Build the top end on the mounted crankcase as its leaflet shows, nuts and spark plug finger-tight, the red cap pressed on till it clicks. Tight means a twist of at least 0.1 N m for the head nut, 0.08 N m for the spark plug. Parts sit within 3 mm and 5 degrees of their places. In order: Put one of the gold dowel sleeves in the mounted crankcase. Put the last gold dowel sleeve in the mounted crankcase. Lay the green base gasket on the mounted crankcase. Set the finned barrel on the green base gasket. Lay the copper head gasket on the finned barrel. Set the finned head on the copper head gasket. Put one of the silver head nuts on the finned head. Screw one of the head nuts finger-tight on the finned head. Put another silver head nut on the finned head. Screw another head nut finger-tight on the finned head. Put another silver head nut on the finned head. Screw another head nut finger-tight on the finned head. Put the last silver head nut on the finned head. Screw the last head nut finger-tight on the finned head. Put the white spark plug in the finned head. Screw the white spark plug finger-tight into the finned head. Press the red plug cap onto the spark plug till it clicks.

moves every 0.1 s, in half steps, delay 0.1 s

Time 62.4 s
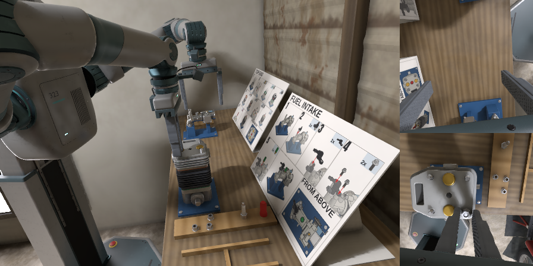C524 R476579403500600500506500400021e434494330 L497571481500600500400500494126e471500562

R498498501500346500500
R497498499500346500500
R498498501500346500500e511534495
R497498499499344498500
R497500499499344498500
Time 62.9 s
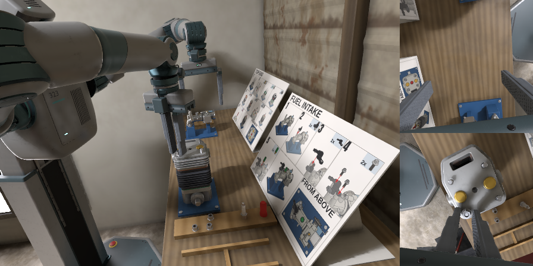C524 R476579403500600500591500459021e436502328 L497571481500600500400500494126e471500562

R497500499499344498500e507528496
R497500499500344500500
R498498501498344501500
R498498501498344501500
R498498501497344499500e508526498
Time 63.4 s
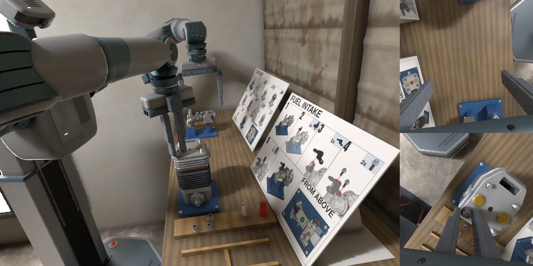C524 R476579403500600500578500562021e437507327 L496571481500600500400500494126e471500562

R497498499499344498500
R497498499500344500500
R497498499500354500500e506524499
R498498501500394500500
R498498501499440498500
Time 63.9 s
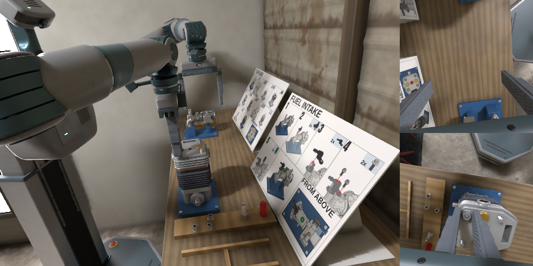C524 R476579403500600500483500599021e438513327 L497571481500600500400500494126e471500562

hold
hold
hold
hold
R497500499500548500479
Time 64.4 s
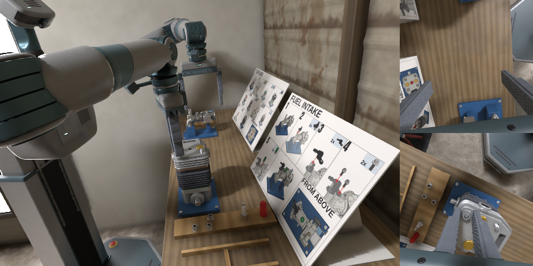C524 R476579403500600500467500594021e438513327 L496571481500600500400500494126e471500562

R497500499501598502500
R499498498501636502500e497482504
R499498498501650502500
R499500498500654500500
R498500496500656500500e496474505
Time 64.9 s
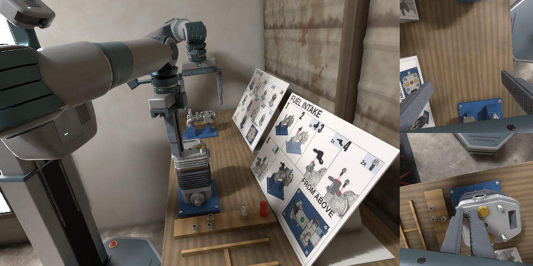C524 R476579403500600500537500593013e438511327 L496571481500600500400500494126e471500562

R498498496500656500500
R498498496500656500500
R498498496500656500500e494470505
R498498496500656500500
R495498496500656500500
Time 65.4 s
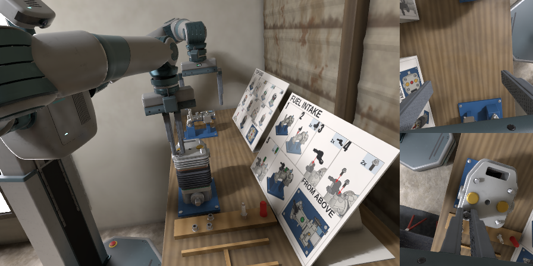C524 R476579404500600500600500510013e437506328 L497571481500600500400500494126e471500562

R495498496500656500500e496470509
R495498496501656502500
R495498496501656502500e495466512
R494500496501656502500
R494500496499656503500
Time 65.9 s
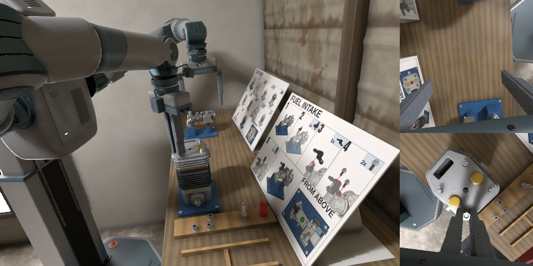C524 R476579403500600501554500416013e435500329 L497571481500600500400500494126e471500562

R495500498499656503500e497466515
R495500498499656503500
R495500498501656502500
R495500498500656500500e494462519
R495500498501656502500
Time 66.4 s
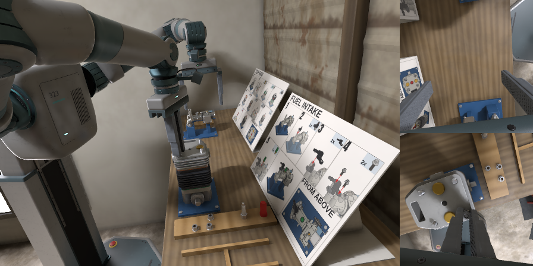C524 R476579403501600500451500413013e434492331 L497571481500600500400500494126e471500562

R493500499501656502500
R494500501501656502500e493456526
R496500500501648502500
R496498500501608502500
hold
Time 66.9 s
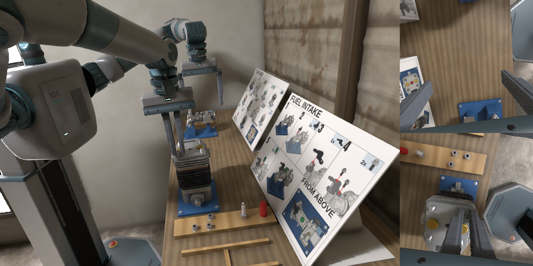C524 R476579403501600500400501502013e432484335 L496571481500600500400500494126e471500562

hold
hold
hold
hold
R496498502498452501515
R496498502498404501509
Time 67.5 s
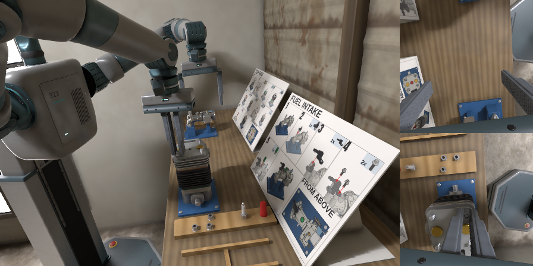C524 R476579403500600500402500518012e431481337 L497571481500600500400500494126e471500562

R497498499500364500500
R499500498500350500500e511544478
R499500498500346500500
R497500499499346498500
R497498499499344498500
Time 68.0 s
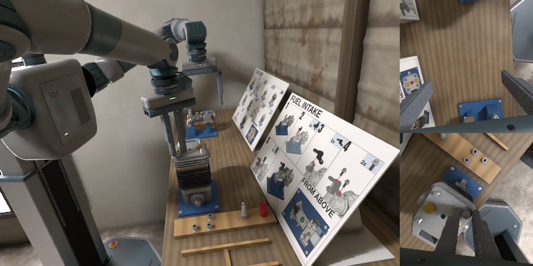C524 R476579403500600500420500440022e433488333 L497571481500600500400500494126e471500562

R497498499499344498500e510542484
R497498499500344500500
R497498499500344500500
R497498499500344500500e509534491
R498500501500346500500
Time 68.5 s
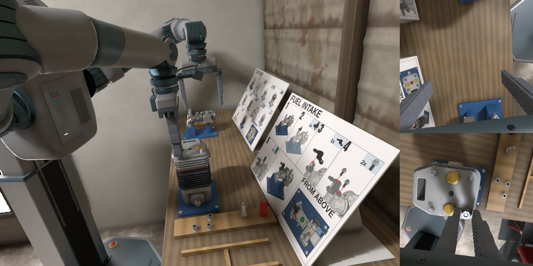C524 R476579403500600500517500401022e435497330 L497571481500600500400500494126e471500562

R498500501500346500500
R498500501500346500500
R497498499499344498500e508534494
R497498499499344498500
R497498499499344498500
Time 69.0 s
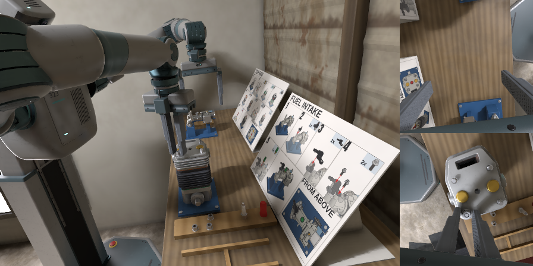C524 R476579403500600500595500469022e436503328 L497571481500600500400500494126e471500562

R497498499500344500500e508528498
R497498499498344501500
R497500499498344501500
R498500501500344500500e509528500
R498500501500344500500
